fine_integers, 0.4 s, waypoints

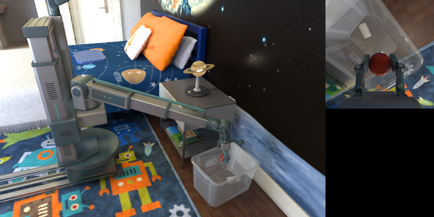R 809 -513 307, 15 -9 -98, -52 -86 0, 52. Base. Camera 79 -1419 1275, 28 82 -49, 94 -33 0
80869,-51287,30730,29717,-8286,2652,5207,0,0,0

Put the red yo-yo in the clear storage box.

80887,-51383,14798,29703,-8273,2643,4342,16,-1,0
